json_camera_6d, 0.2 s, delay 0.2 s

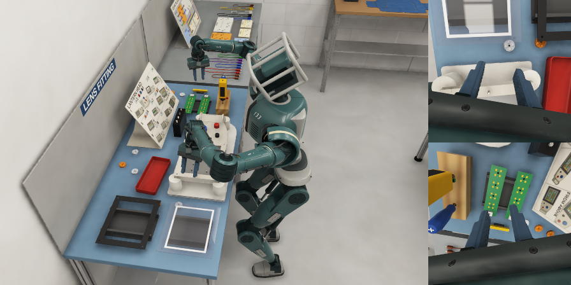R -82 -354 2050, 2 73 68, -96 21 -20, 32. L -107 128 1620, -14 91 38, -91 -27 32, 45. Base. Camera 1364, -2 -73 -68
{"right": {"position": [-0.082, -0.354, 2.050], "rotation": [0.293, 0.647, -0.703, -0.956, 0.212, -0.204], "gripper": 0.032}, "left": {"position": [-0.107, 0.128, 1.620], "rotation": [-0.392, 0.298, -0.871, -0.909, -0.274, 0.315], "gripper": 0.045}, "base": [0.000, 0.000, 0.000]}

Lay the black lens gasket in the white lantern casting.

{"right": {"position": [-0.082, -0.354, 2.049], "rotation": [0.293, 0.648, -0.703, -0.956, 0.212, -0.203], "gripper": 0.032}, "left": {"position": [-0.159, 0.193, 1.579], "rotation": [-0.330, 0.431, -0.840, -0.941, -0.225, 0.255], "gripper": 0.045}, "base": [0.000, 0.000, 0.000]}
